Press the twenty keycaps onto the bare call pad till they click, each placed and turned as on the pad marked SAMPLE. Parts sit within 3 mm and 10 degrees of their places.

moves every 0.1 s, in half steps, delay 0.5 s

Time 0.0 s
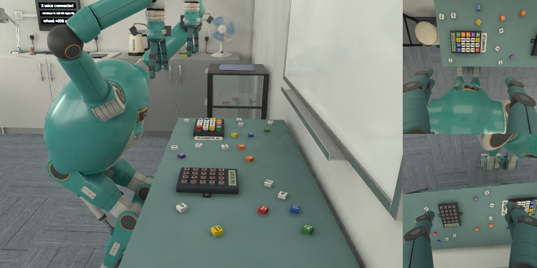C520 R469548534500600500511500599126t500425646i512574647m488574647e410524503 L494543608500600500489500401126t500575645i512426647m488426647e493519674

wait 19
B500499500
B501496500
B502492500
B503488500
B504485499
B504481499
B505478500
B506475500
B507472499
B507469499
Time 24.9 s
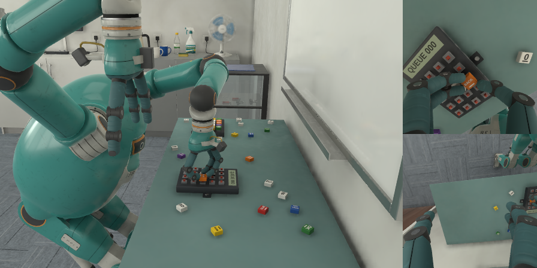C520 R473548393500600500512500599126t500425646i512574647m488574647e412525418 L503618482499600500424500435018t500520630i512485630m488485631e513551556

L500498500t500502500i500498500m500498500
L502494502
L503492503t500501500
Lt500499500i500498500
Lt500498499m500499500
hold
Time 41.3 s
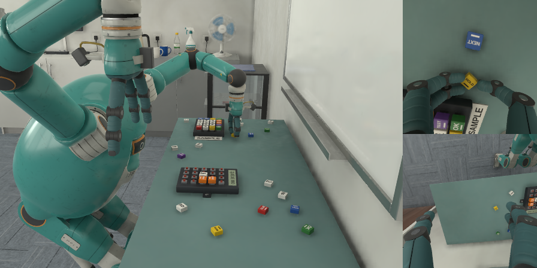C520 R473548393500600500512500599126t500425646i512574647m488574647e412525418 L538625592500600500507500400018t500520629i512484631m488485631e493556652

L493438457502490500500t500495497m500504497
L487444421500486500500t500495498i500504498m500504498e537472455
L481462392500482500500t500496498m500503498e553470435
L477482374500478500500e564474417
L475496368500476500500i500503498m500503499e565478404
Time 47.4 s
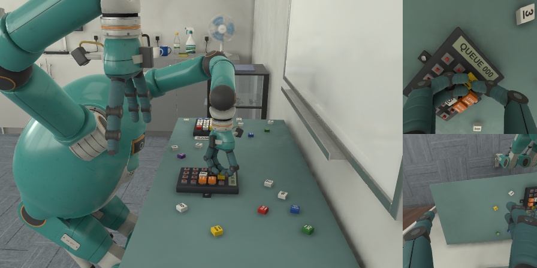C520 R473548393500600500512500599126t500425646i512574647m488574647e412525418 L517618488501600499562499422003t500510628i512490629m488490629e516548563

L500492502t500513503i500488502m500487502
L504486507502498500500t500517503i500486501m500484501
L509484521500492500500t500513501i500487500m500487500
L521484549500482500500
L535484576500472500500t500503500i500496500
L548490598500462500500t500501500e512478592
L553496613500458502500t500500499
L555498619500458502500
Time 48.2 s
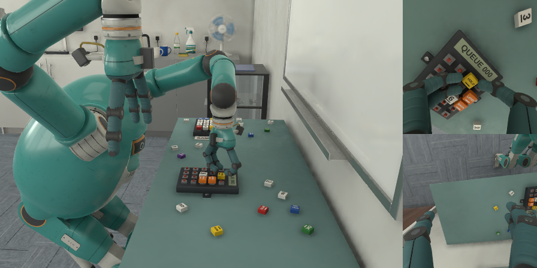C520 R473548393500600501512499599126t500425646i512574647m488574647e413525418 L518616489500600500563500422029t500524631i512479631m488478631e516548563

L555500619500458500500
L557500619502458500500
L555502619502458502500
L555502619500458502500e479500591
L555500621500458500500
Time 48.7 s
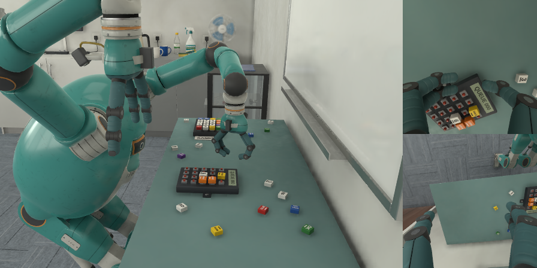C520 R473548393500600501512499599126t500425646i512574647m488574647e413525418 L531614517500600499586500449038t500528630i512473631m488473631e519543591

L555498619502460500500
L555502619502458500500
L557500619500458500500
L557500619500458500500e473510553
L555500619502458500500e476508542
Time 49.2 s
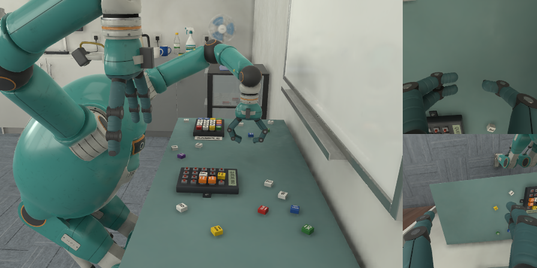C520 R473548393500600501512499599126t500425646i512574647m488574647e412525418 L546614550500600499599500487038t500528629i512473631m488473631e514544617

L554500617502458500500e481510535
L553504613500460500500e486512528
L550508608500462500500
L539522586502468498500
L527536558501476496500
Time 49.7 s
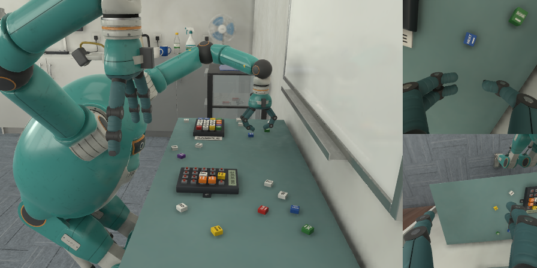C520 R473548393500600501512499599126t500425646i512574647m488574647e412525418 L560614579500600499597500523038t500528629i512473631m488473631e508547631

L515534530501486496500
L506522509
L500510500
hold
L500500500
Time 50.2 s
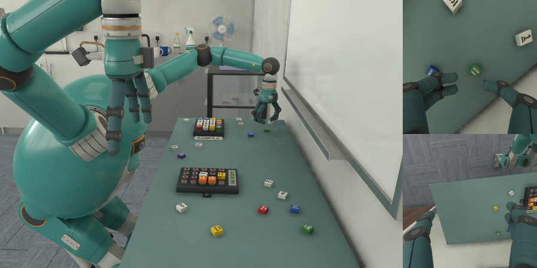C520 R473548393500600500512500599126t500425646i512574647m488574647e412525418 L573618608501600499583500556038t500528629i512473631m488473631e505552639

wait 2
L502510498t500495500i500505500m500505500
L503520497500502498500
L503520497i500505500m500505500
L502514500t500497500i500505500m500505500
Li500505500m500505500
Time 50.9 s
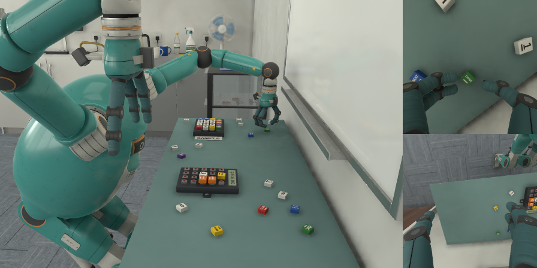C520 R473548393500600500512500599126t500425646i512574647m488574647e412525418 L574621609502600500582499558038t500528629i512473631m488473631e505553640

L500502500t500498500i500505500m500505500
Lt500497500i500505500m500505500
Lt500496500i500505500m500505500
Lt500496500i500505500m500505500
Lt500500499i500501500m500501500
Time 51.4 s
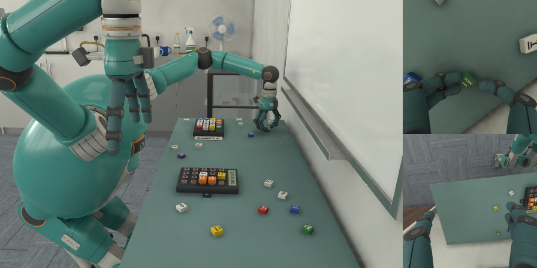C520 R473548393500600500512500599126t500425646i512574647m488574647e412525418 L575625608503600500582498557028t500523629i512479631m488478631e506554640

Lt500496497i500504497m500504497
Lt500491494i500508495m500508495
L500500500t500489494i500509495m500509495
L500492500t500491496i500507496m500507496
L497478497500502500500t500492497i500506497m500506497
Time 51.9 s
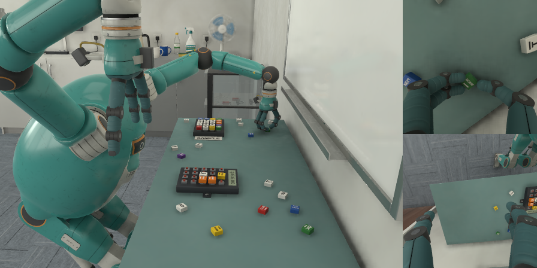C520 R473548393500600500512500599126t500425646i512574647m488574647e412525418 L575625608503600500582498557018t500520630i512485631m488485631e506554640

L491454479500508502500t500494497i500505497m500505497
L482438457501516506500
L467444423501526504500t500495497i500504498m500504498
L455462397500536502500e505472476
L448482382500540502500e510474469
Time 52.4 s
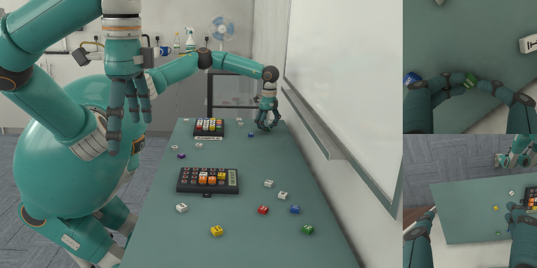C520 R473548393500600500512500599126t500425646i512574647m488574647e412525418 L574623608503600500582498556018t500520629i512485631m488485631e505554640

L444494375500540500500e518478459
L443500371500540500500t500496498i500503498m500503498
L443500371500542500500
L444500373500542500500
L446500373498540500500
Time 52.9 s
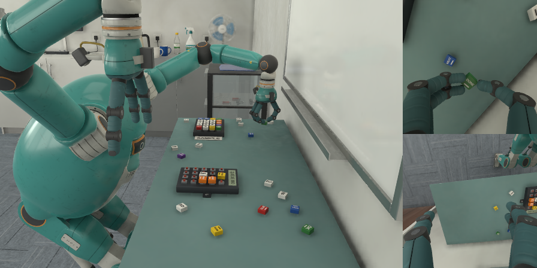C520 R473548393500600500512500599126t500425646i512574647m488574647e412525418 L565611586500600500594500533018t500520630i512485631m488485631e507547634

L446500373498540502500e525488417
L444500375500540502500e521488409
L444500373500540500500e518492402
L443500371498542500500e513498399
L444500373498542500500e507502390
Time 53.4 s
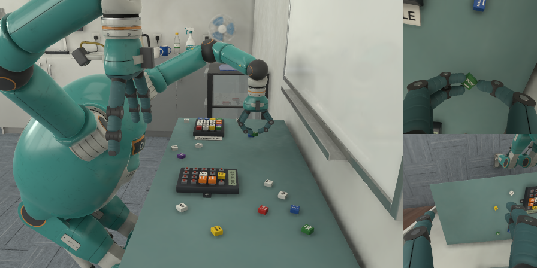C520 R473548393500600500512500599126t500425646i512574647m488574647e413525418 L550611555501600501600499498018t500520630i512485630m488485630e513544621

L444500375500540500500
L444498373500540500500
L444500375498540500500
L449506388498538500500
L457510405498532500500
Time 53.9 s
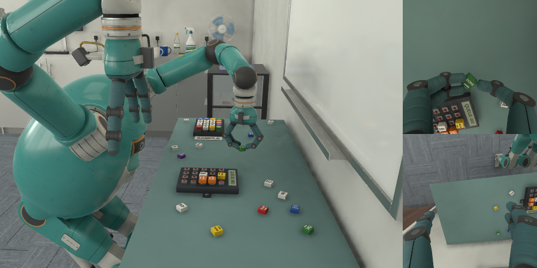C520 R473548393500600500512500599126t500425646i512574647m488574647e412525418 L533611516500600500590500457018t500520630i512485630m488485630e518542589

L472510438498522498500
L487510470500512498500
L498506490
L500502498498500500500
L500500500498500500500
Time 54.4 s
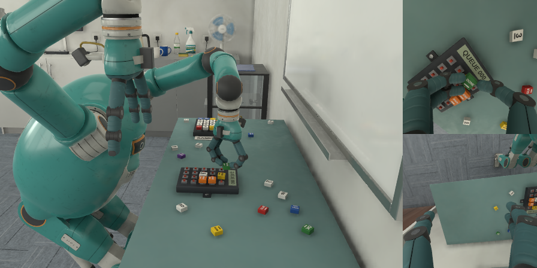C520 R473548393500600500512500599126t500425646i512574647m488574647e412525418 L519612485499600501569501428018t500520630i512485630m488485630e514547559

hold
hold
L502510502
L502520502
L500522502
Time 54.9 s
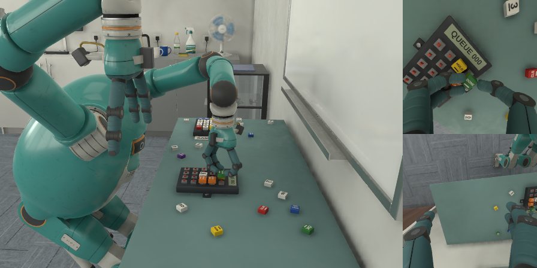C520 R473548393500600500512500599126t500425646i512574647m488574647e412525418 L517614481500600500565500424018t500520630i512485630m488485630e512548555

L500514500
L500508500
hold
hold
hold
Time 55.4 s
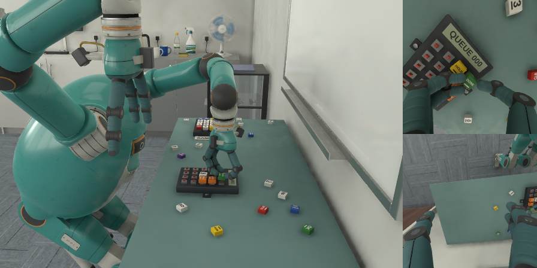C520 R473548393500600500512500599126t500425646i512574647m488574647e412525418 L517617481500600500565500424018t500520630i512485630m488485630e513550556

Lt500498499i500501500m500501500
L500498500t500501500i500501500m500501500
L498496500i500499500m500499500
L496492501
L496492501i500498500m500498500
Lt500499500i500498500m500498500
Li500498500
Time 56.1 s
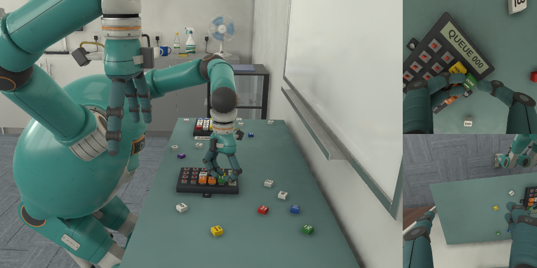C520 R473548393500600500512500599126t500425646i512574647m488574647e412525418 L517618481500600500565500424018t500520630i512485630m488485630e513550556

Lt500498500
Lt500499500
Lt500494500i500505500m500505500
Li500505500
Li500505500
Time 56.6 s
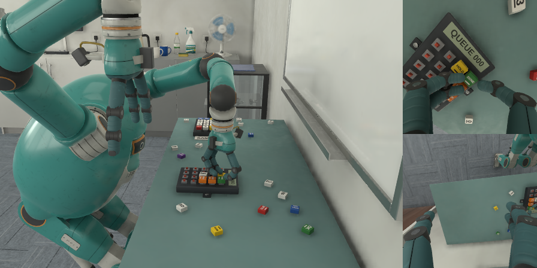C520 R473548393500600500512500599126t500425646i512574647m488574647e412525418 L517616481500600500565500424020t500520629i512483630m488483630e513549556

Lt500497500i500504500m500504500
Lt500500499i500501500m500501500
Lt500496497i500504498m500504498
Lt500500499i500501500m500501500
Lt500497499i500503499m500503499
L500504500t500500502i500499501m500499501
L500510500t500499500i500501500m500501500
L500518500t500500501i500499501m500499501
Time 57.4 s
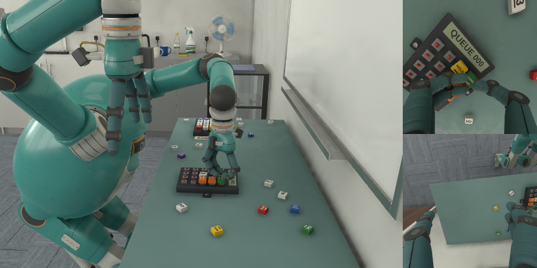C520 R473548393500600500512500599126t500425646i512574647m488574647e412525418 L517617481500600500565500424007t500513628i512489630m488489630e513549556

L500522500t500500501
L500522502
L500522502t500501502i500498502
Lm500498502
Lm500498503
Lt500501503i500497503
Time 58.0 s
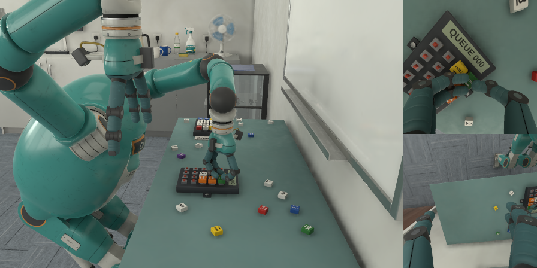C520 R473548393500600500512500599126t500425646i512574647m488574647e412525418 L517618481500600500565500424003t500511628i512491630m488490630e513550556

L500512502t500512504i500487503m500487503
L500498502t500522503i500481503m500481503
L501488506t500525502i500477502m500477502
L505486511t500521501i500481500m500481500
L511484532t500503499i500495499m500495499e507480531
L522484563t500495499i500503499m500503499
L533486593t500492499i500506500m500506500
L539494612i500504500
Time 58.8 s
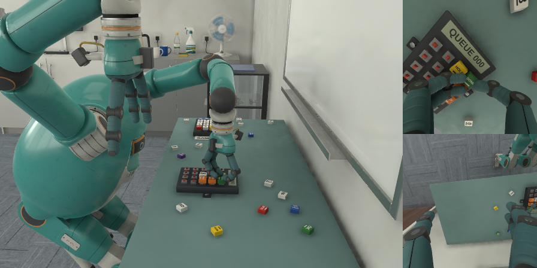C520 R473548393500600501512500599126t500425646i512574647m488574647e412525418 L517618481500600500565500424019t500519630i512482631m488482631e513550556

L540498620
L541500622
L541500624e500496615
L541500624e491498610
L541500622e485504608
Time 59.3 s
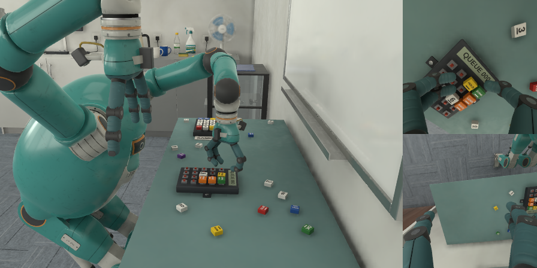C520 R473548393500600501512499599126t500425646i512574647m488574647e412525418 L522614498500600499565499424041t500530630i512472631m488472631e518545576

L541502622e480512605
L541500622e473512600
L541500624e467512593
L541502622e463514586
L541500622e460514578
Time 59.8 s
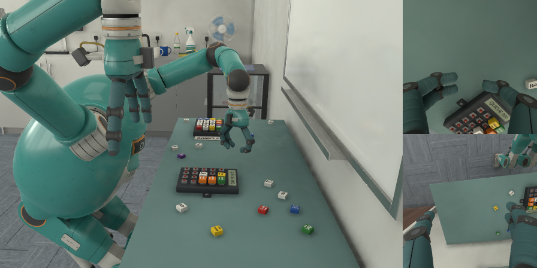C520 R473548393500600501512499599126t500425646i512574647m488574647e412525418 L533614528500600499565499424039t500528629i512473631m488473631e519545601

L540500620e460514568
L540504616e462516559
L534514601e469514546
L524530575
L516536544
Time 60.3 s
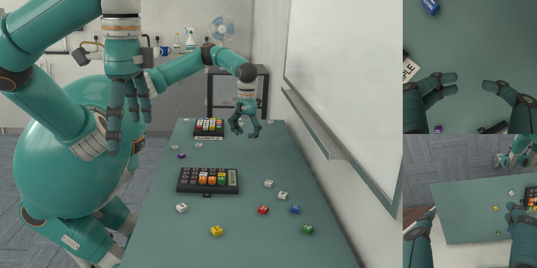C520 R473548393500600501512499599126t500425646i512574647m488574647e412525418 L545614565500600499565499424039t500528629i512473631m488473631e508549633

L508530519
L503516505
L500506500
hold
hold
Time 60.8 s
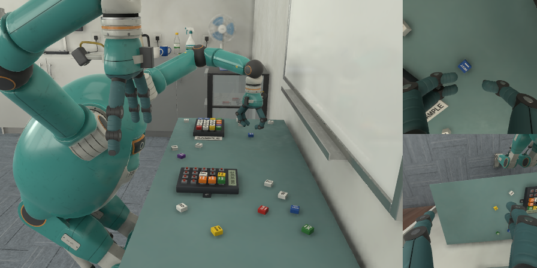C520 R473548393500600500512500599126t500425646i512574647m488574647e412525418 L554617590500600499565499424039t500528629i512473631m488473631e501552644

hold
hold
L500510500500504500500t500496500i500505500m500505500
L500518498500506500500
L500520498t500496500i500505500m500505500
L500514500t500497500i500505500m500505500
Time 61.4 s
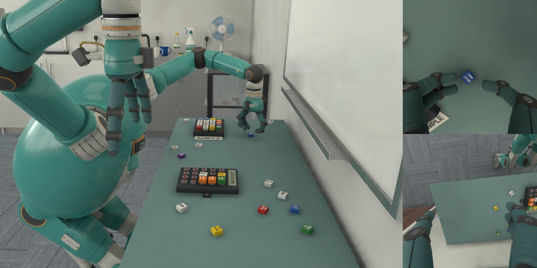C520 R473548393500600500512500599126t500425646i512574647m488574647e412525418 L555621592500600500565500424039t500528629i512473631m488473631e501554645

L500508500i500505500m500505500
Lt500497500i500505500m500505500
Lt500497500i500505500m500505500
Lt500496500i500505500m500505500
Lt500496500i500505500m500505500
